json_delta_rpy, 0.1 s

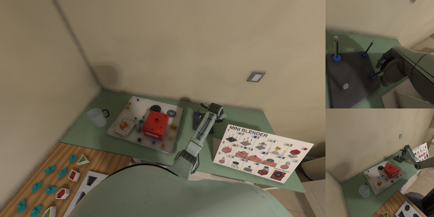R 336 -623 93, 1 3 -100, 1 -100 -3, 26, tips 19 34 149, 31 78 149, 8 79 150, -13 48 79. Base. Head -29 49. Camera 98 -37 818, 57 -31 -76, -48 -88 0

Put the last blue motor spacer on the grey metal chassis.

{"arm": {"position": {"x": 0.0, "y": -0.1, "z": 9.1}}}
